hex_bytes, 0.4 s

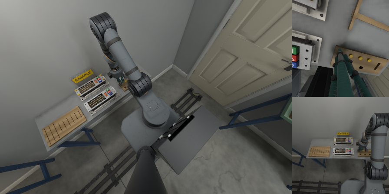R -231 771 506, 0 100 0, -20 0 98, 22. Base. Camera 799, 0 91 42, 100 0 0

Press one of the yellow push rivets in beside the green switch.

805805866800800800FFF800800800
